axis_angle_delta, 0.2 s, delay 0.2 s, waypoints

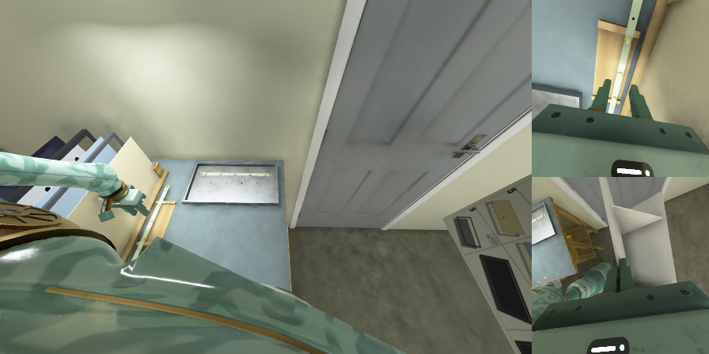R 324 -463 458, 39 19 -90, 26 -96 -9, 3. L 199 575 90, 0 0 -100, -35 94 0, 33. Base. Head 22 51. Camera 87 28 680, 58 24 -78, 37 -93 0

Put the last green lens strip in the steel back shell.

right position: 0.0 0.0 0.0; rotation: -0.90 -0.43 0.00 0.1; gripper: 0.0
left position: 0.5 0.4 -4.6; rotation: -0.05 -0.46 -0.89 0.1
base: 0.0 0.0 0.0
